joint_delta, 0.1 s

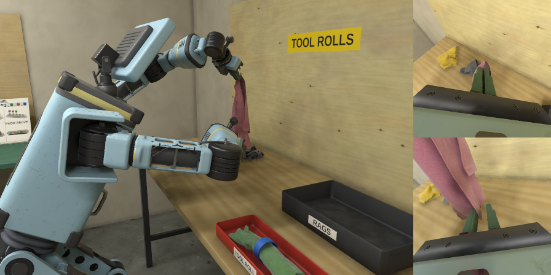R joints 110 21 -87 97 23 -50 67, 657 42 128, 78 47 -42, 51 -86 -1, 19. L joints 154 4 -96 62 68 -99 68, 667 93 416, 67 42 -61, 40 -90 -18, 2. Torso joints 349. Base. Camera 11 -1136 501, 37 90 -24, 92 -39 -2

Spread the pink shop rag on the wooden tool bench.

R499498500498499499500491 L500500500500500500500499 B500500500
